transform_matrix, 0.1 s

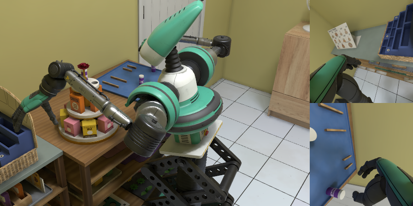R 500 -576 910, 18 -61 -77, 96 29 0, 42, tips 15 18 124, 24 75 125, 7 75 125, -10 40 66, -22 39 59. L 359 490 1089, -1 0 -100, -81 -59 1, 96, tips 15 12 123, 21 -106 124, 4 -106 125, -13 -107 122, -28 -104 102. Base. Camera -412 1175 1753, 38 -77 -52, -89 -45 2
right matrix: -0.226 0.957 0.182 0.500 0.739 0.290 -0.609 -0.576 -0.635 -0.003 -0.772 0.910; gripper: 0.042; thumb: 0.015 0.018 0.124; index: 0.024 0.075 0.125; middle: 0.007 0.075 0.125; ring: -0.010 0.040 0.066; little: -0.022 0.039 0.059
left matrix: 0.587 -0.810 -0.011 0.359 -0.810 -0.587 0.002 0.490 -0.008 0.008 -1.000 1.089; gripper: 0.096; thumb: 0.015 0.012 0.123; index: 0.021 -0.106 0.124; middle: 0.004 -0.106 0.125; ring: -0.013 -0.107 0.122; little: -0.028 -0.104 0.102
base: 0.000 0.000 0.000

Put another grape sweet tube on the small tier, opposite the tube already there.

right matrix: -0.193 0.965 0.175 0.497 0.710 0.261 -0.654 -0.620 -0.677 -0.002 -0.736 0.885; index: 0.024 0.076 0.125; little: -0.021 0.039 0.058
left matrix: 0.587 -0.810 -0.012 0.360 -0.810 -0.587 0.002 0.490 -0.008 0.008 -1.000 1.088
